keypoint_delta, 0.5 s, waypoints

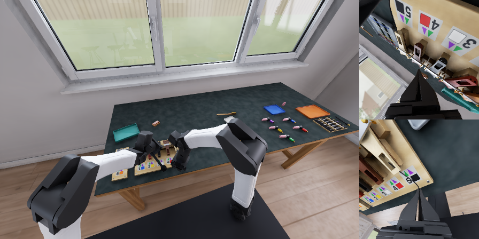R 6 678 341, -24 96 -14, 88 15 -44, 1. L -106 637 422, 21 61 77, -70 64 -32, 0. Camera 710, 0 69 72, 100 0 0

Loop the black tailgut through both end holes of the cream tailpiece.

R508498500462483507444482499 L500500500500500500500500500
